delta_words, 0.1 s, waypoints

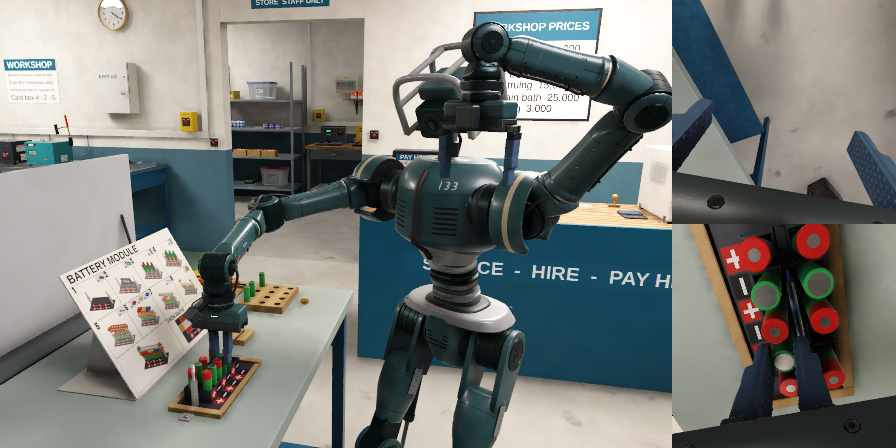R -248 545 1010, 0 100 1, -98 0 22, 17. L 235 116 845, 0 100 0, 68 0 -73, 110. Base. Camera 610, 0 23 97, 100 -1 0

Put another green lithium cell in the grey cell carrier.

R down 2 tipaway 0 open 4 L right 0 B501500500
